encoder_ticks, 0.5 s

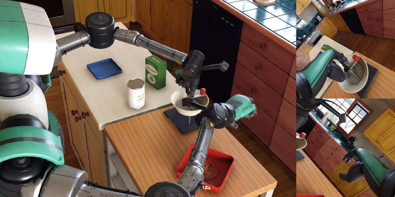R joints 88 34 -87 89 35 -35 51, 666 -7 172, 45 19 -87, 75 45 49, 43, tips 15 18 125, 24 75 125, 7 75 125, -10 40 66, -22 40 59. L joints 101 30 -101 78 64 -102 121, 596 222 118, 2 0 -100, -26 -96 -1, 23, tips 15 -27 125, 24 -67 126, 6 -65 126, -10 -40 66, -22 -39 60. Torso joints 265. Base. Camera 136 -771 922, 23 76 -61, 96 -29 0
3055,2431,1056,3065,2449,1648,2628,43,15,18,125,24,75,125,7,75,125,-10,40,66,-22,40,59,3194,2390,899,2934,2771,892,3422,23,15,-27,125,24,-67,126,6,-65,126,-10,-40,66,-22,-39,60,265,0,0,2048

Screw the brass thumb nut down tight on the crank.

3054,2430,1056,3064,2449,1648,2628,42,15,18,125,24,75,125,7,75,125,-10,41,66,-21,39,59,3174,2344,919,2852,2794,830,3488,0,17,-50,118,23,-55,122,6,-54,122,-10,-40,63,-21,-40,56,265,0,0,2048
